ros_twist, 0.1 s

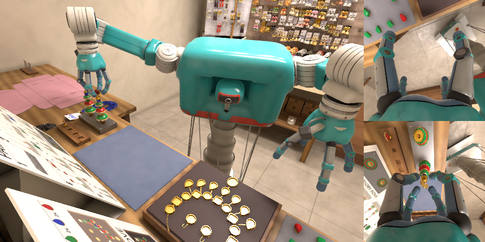R 348 -433 145, 1 0 -100, -24 97 0, 29, tips 0 -22 123, 22 0 123, 0 21 123, -22 0 123. L 485 202 120, -1 0 -100, 0 -100 0, 126, tips 0 73 123, 73 0 123, 0 -73 123, -73 0 123. Base. Camera 893 -3 431, -83 -20 -53, -25 97 3

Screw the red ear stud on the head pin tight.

right_twist: {linear: {x: 0.004, y: -0.002, z: -0.001}, angular: {x: 0.00, y: -0.04, z: 1.97}}
right_gripper: {position: 0.029}
right_thumb: {thumb_x: 0.000, thumb_y: 0.000, thumb_z: 0.000}
right_index: {index_x: 0.000, index_y: 0.000, index_z: 0.000}
right_middle: {middle_x: 0.000, middle_y: 0.000, middle_z: 0.000}
right_ring: {ring_x: 0.000, ring_y: 0.000, ring_z: 0.000}
left_twist: {linear: {x: 0.000, y: 0.000, z: 0.000}, angular: {x: 0.00, y: 0.00, z: 0.00}}
left_gripper: {position: 0.126}
left_thumb: {thumb_x: 0.000, thumb_y: 0.000, thumb_z: 0.000}
left_index: {index_x: 0.000, index_y: 0.000, index_z: 0.000}
left_middle: {middle_x: 0.000, middle_y: 0.000, middle_z: 0.000}
left_ring: {ring_x: 0.000, ring_y: 0.000, ring_z: 0.000}
cmd_vel: {linear: {x: 0.000, y: 0.000}, angular: {z: 0.00}}
